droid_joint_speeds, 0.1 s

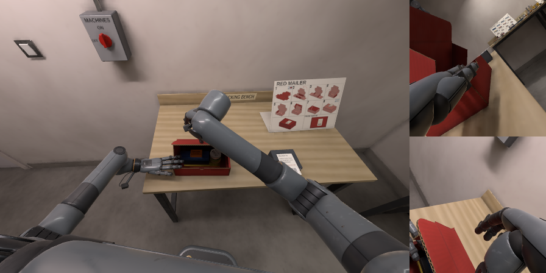R joints 42 14 -49 104 25 -82 30, 533 107 257, 0 -1 -100, 78 62 0, 83, tips 16 -3 124, 28 97 125, 6 97 125, -17 97 121. L joints -1 38 -9 82 108 -66 -95, 454 247 12, 17 -46 -87, -27 83 -49, 31, tips 58 -103 74, 34 -147 91, 6 -155 100, -22 -148 93. Torso joints 772. Base. Head 8 50. Camera 124 10 723, 64 9 -76, 14 -99 0

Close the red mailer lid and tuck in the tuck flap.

[-0.22, 0.04, -0.15, 0.08, -0.18, 0.12, 0.06, 0.12, 0.000, 0.000, 0.000, 0.000, 0.000, 0.000, 0.000, 0.000, 0.000, 0.000, 0.000, 0.000, -0.01, 0.00, 0.00, 0.01, 0.00, 0.00, 0.00, 0.71, 0.000, 0.000, 0.000, 0.000, 0.000, 0.000, 0.000, 0.011, 0.019, 0.000, 0.000, 0.000, -0.001, 0.000, 0.000, 0.00, 0.00, 0.00]
